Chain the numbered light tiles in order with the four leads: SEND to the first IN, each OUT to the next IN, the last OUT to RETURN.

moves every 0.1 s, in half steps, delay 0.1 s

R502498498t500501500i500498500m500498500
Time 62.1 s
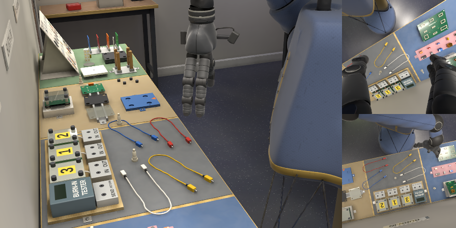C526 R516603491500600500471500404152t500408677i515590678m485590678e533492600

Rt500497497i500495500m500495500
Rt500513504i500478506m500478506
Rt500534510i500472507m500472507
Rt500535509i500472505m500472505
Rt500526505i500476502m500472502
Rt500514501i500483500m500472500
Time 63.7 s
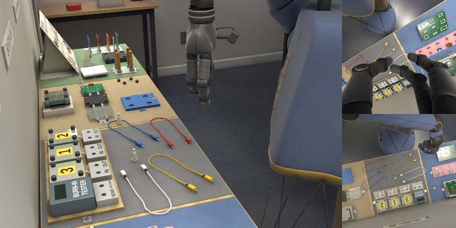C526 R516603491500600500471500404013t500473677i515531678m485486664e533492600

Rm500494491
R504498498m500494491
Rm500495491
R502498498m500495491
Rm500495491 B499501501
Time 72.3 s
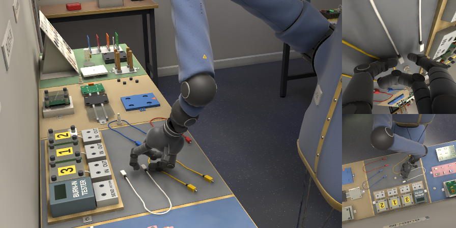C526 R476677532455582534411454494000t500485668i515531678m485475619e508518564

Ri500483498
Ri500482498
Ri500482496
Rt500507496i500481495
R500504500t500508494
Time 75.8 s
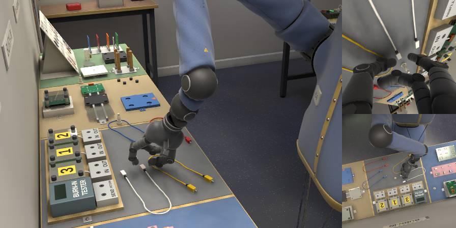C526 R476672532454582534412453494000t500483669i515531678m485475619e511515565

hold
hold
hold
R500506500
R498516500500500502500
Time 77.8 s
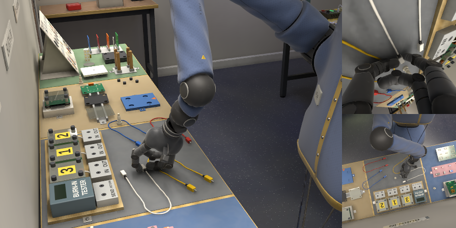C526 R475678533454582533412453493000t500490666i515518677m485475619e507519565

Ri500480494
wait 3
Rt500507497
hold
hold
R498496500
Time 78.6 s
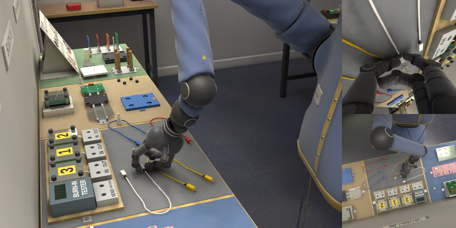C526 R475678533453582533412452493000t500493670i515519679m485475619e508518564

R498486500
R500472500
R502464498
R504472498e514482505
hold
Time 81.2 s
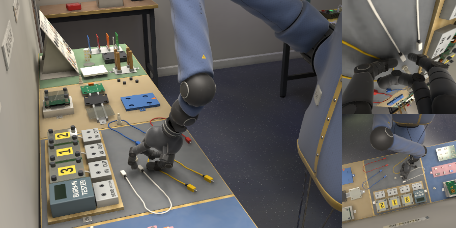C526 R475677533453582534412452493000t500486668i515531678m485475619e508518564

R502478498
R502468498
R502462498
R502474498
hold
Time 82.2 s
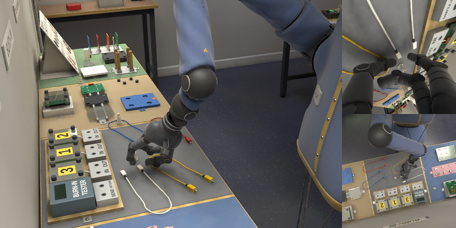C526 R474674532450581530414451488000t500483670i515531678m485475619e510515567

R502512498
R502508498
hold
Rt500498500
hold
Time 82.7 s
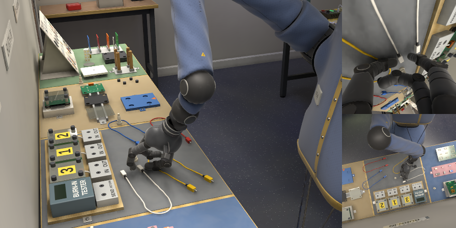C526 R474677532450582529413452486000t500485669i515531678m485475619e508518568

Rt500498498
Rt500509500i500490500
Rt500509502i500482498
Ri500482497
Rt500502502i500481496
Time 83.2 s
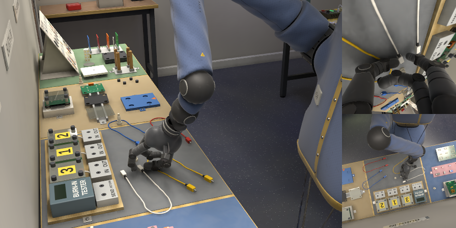C526 R474678532450582529413452486000t500489667i515526678m485475619e508518568

Rt500504499i500480494
Rt500508494
Rt500508494
hold
Rt500510493
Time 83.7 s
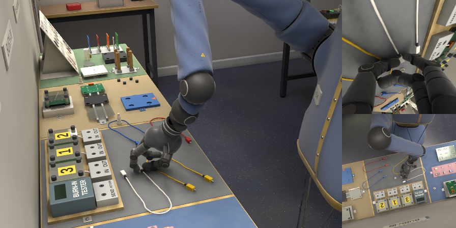C526 R473677532450582529414452486000t500491670i515517678m485475619e508518567

Rt500511493
hold
hold
R500492498
R500482498
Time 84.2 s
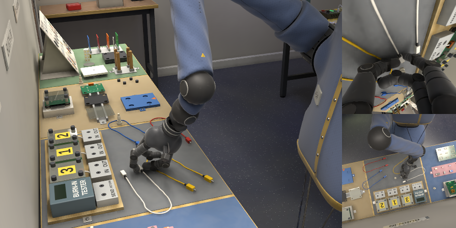C526 R473677532450582529414452486000t500492668i515518678m485475619e508518567

R502470498
R504462498
R504472498
hold
hold
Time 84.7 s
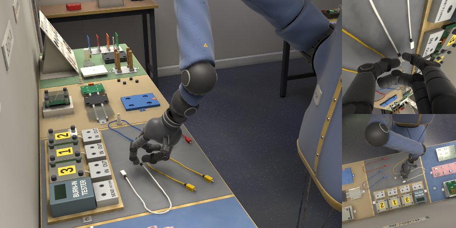C526 R473671532449581528414451486000t500492668i515517678m485475619e511513570

hold
R502512500
R502526500e485522483
R502528498e483522483
R502518496e486520491
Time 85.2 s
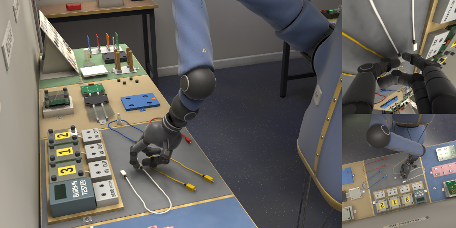C526 R473675532450581529414451486000t500492668i515517678m485475619e510515568

R502508498e490514499
hold
hold
hold
Rt500481504i500514500
Rt500484500i500511498
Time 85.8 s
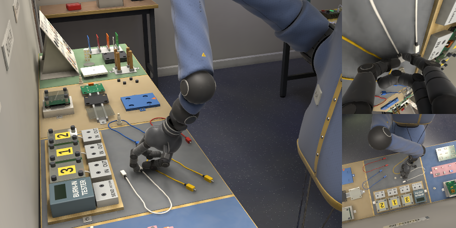C526 R473677532449581529414451486000t500492668i515517678m485475619e508517567

Rt500485499i500511497
Rt500492501i500511500
Rt500498502i500506501
Rt500500503i500502502
Rt500500503
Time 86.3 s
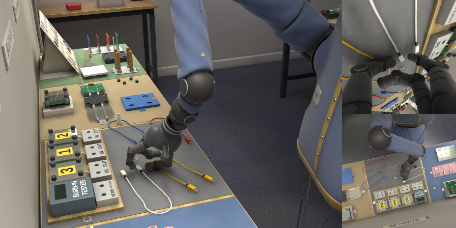C526 R473677532450582529414451486000t500482667i515532677m485475619e508517567

Rt500500502
hold
hold
R500488498
R500476498
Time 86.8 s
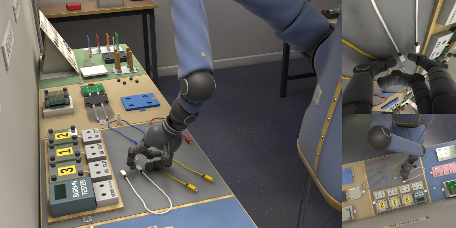C526 R474677532450582529413452487000t500484669i515531678m485475619e508517567

R500466498
R502462498
R502474498
hold
hold
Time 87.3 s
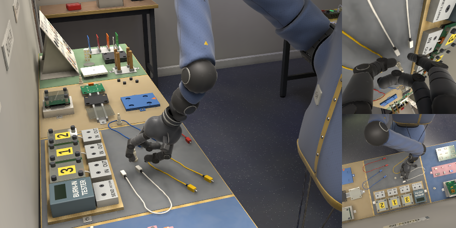C526 R473670532449581529414451486000t500483669i515531678m485475619e512512570

hold
R498516498502496502500
R496534498502492502500
R496536498500494502500
R500524500e473538516
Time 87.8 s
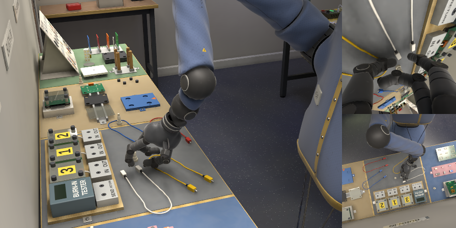C526 R472675532448581527415451483000t500483669i515531678m485475619e510515569

R504514498500498500500e472538526
R502508498e477532523
R500508498t500498500e483522511
Rt500498498
Rt500496497
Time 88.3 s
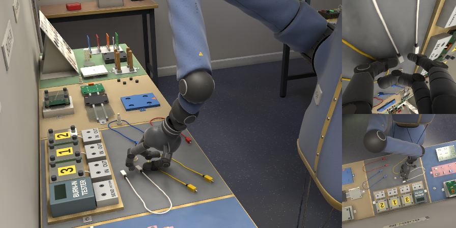C526 R472677532448581527414452482000t500486668i515531678m485475619e505522573

Rt500493497
Rt500497500i500488500
Rt500505504i500483498
Rt500513505i500482498
Ri500482496
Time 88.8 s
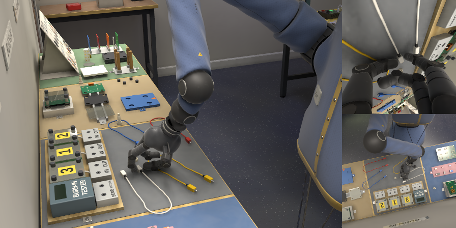C526 R473678532449581527414452482000t500488665i515519677m485475619e505522573

Rt500509501i500482495
Rt500507499i500479493
Ri500480493
hold
Rt500508496
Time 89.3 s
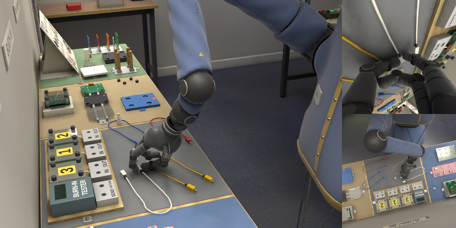C526 R473677532448581527415451482000t500492671i515518678m485475619e505522573

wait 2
R498494500
R498484500
R500470498
R502462498
R504472498
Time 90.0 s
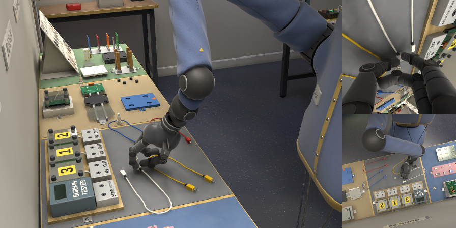C526 R472673532448581526415451482000t500491672i515513677m485475619e506520574

hold
hold
hold
hold
hold
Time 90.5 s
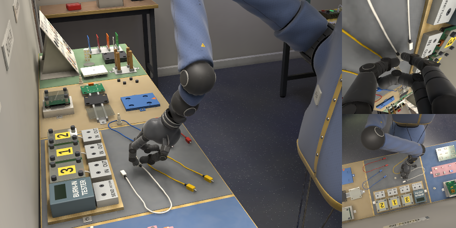C526 R472671532447581527415451482000t500491672i515513677m485475619e508518575

hold
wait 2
R502514498
R502528498
R500526498
R502518500
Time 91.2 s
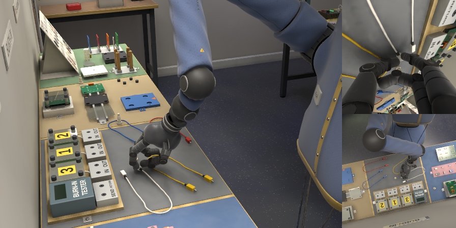C526 R472675532447581527415451482000t500491672i515513677m485475619e506520574

R504508500
hold
hold
Rt500482502i500513500
Rt500485500i500511498
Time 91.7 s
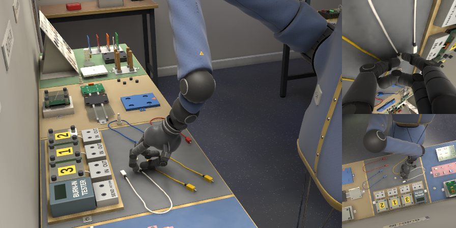C526 R472676532447581526415450482000t500492671i515515677m485475619e505522573

Rt500485499i500511497
Rt500485499i500515500
Rt500486498i500509502
Rt500486498i500504503
Rt500492498
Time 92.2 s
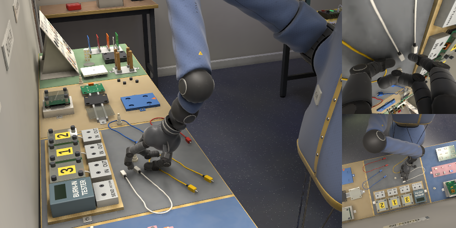C526 R472677532448581527415451482003t500479667i515533677m485475619e505522574

Rt500499499
Rt500506502
Rt500505502i500499500
hold
Rt500502500
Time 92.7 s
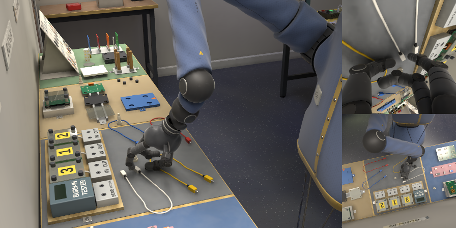C526 R473677532448581527414451482000t500480666i515531678m485475619e505522574

hold
R498498498
R498488498
R500476498
R502466500e518476509
R504464500
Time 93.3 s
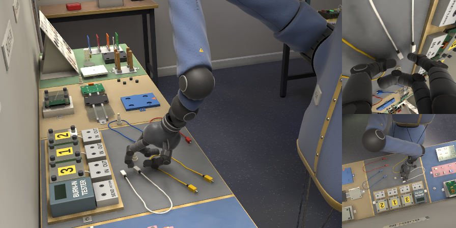C526 R472674532448581527415451482000t500482666i515530678m485475619e506520575

R502476498
hold
R500498498
hold
R502500496
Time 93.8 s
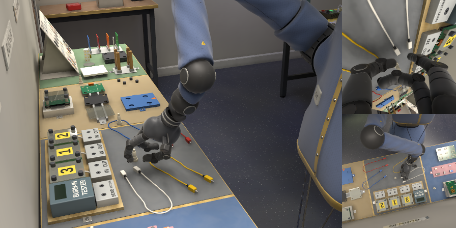C526 R472670532448581527415451482000t500482666i515530678m485475619e509516576

R498514494500494500500
R494530492500488500500
R496532496
R500526498
R502516496
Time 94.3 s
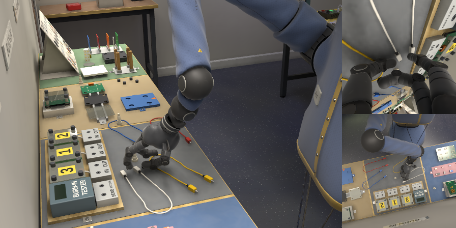C526 R471676531446581524416451478000t500482666i515530678m485475619e506521576

R502506496
R502506498
hold
hold
Rt500497502i500488500
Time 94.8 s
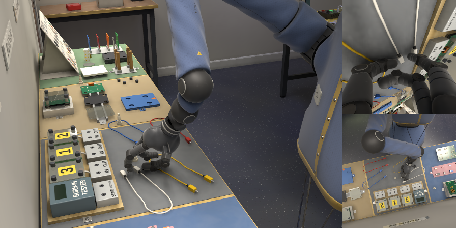C526 R471678531447581524415451478000t500485664i515530678m485475619e504523575

Rt500503504i500482498
Rt500515503i500482498
Rt500515502i500483496
Ri500482495
Ri500478492
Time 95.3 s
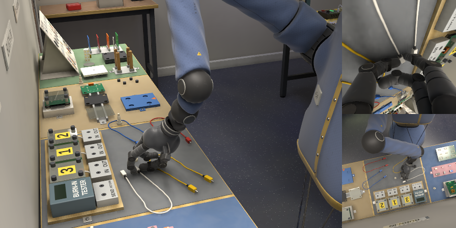C526 R471678531447581524416451478000t500493670i515519679m485475619e504523575

hold
hold
hold
hold
R500492498
R500480498
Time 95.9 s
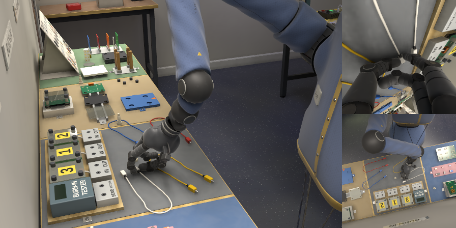C526 R471678531446581524416451478000t500493671i515518679m485475619e504523575

R502468498
R504462498
R504474498e511484511
Re506494506
R500496498
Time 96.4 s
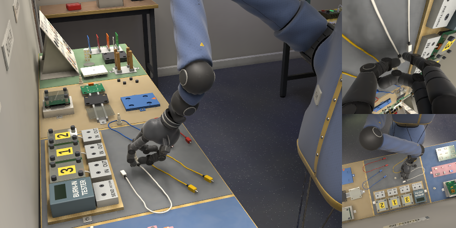C526 R471672531446581524416451478000t500492671i515517679m485475619e508518577

R500498498
R502494496498500502500
R503474486492506506500
R502450474485514509500
R501432450475524515500
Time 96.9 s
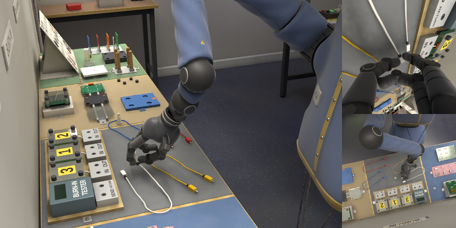C526 R471669530445581522416448481000t500492671i515517679m485475619e509516578

R500422430465534518500e531462486
R499420420461536520500e531462478
R497424416461536520500e525470477
R497426416459534518500e523476479
R495424418457534518500e523476483
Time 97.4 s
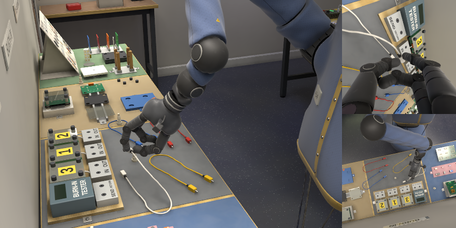C526 R470649511438577515427436524000t500492671i515517679m485475619e518506573

R482424425455532517500e518482493
R465432440455532515500
R441464487453532513500
R422496534453530513500
R420522567453530513500
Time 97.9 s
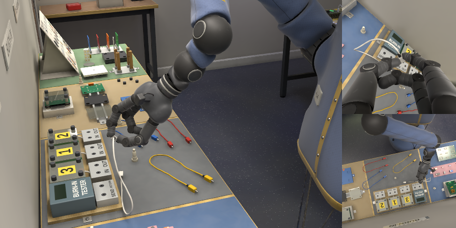C526 R461632495430571505451447570000t500492671i515517679m485475619e521503575

R431530580451530513500e465558616
R443534587451528511500e472562631
R453532591451526509500e480572643
R462532594451526509500e489578652
R468532594452524507500e506572647
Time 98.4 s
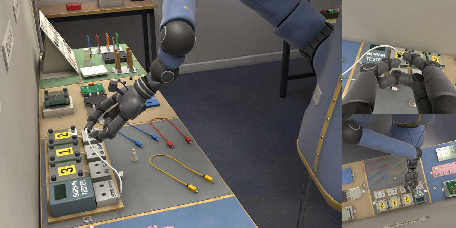C526 R443639514424565496477479595000t500492671i515517679m485475619e513518607

R475532591454522505500e518570641
R479530583456520505500e524584644
R482538573460518504500
R484550563464516502500
R489554545472510502500
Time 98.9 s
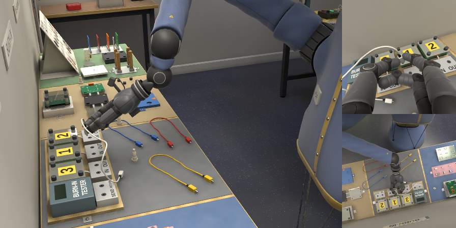C526 R435649540418556486501526597000t500492671i515517679m485475619e518538644

R497548524486504501500e508602573
R502532506496502502500e501580548
R502514498
hold
hold
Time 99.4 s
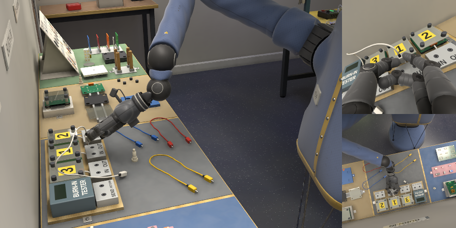C526 R433660547417553484506539592000t500492671i515517679m485475619e519558659

hold
hold
hold
hold
hold
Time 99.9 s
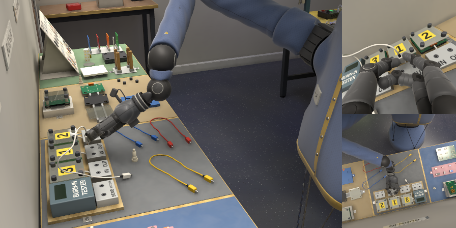C526 R433660547417553483506538592000t500492671i515517679m485475619e519558660

hold
hold
hold
hold
hold
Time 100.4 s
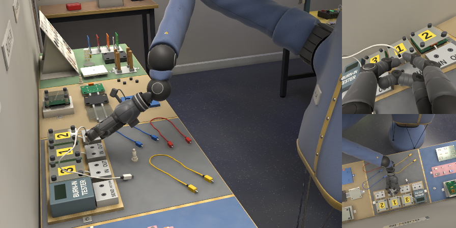C526 R433660547417553483506538592000t500492671i515517679m485475619e519558660

hold
R517490485e499520510
R530484474498500502500e494530506
R521488479e494524504
R509494490500500500500e500512506
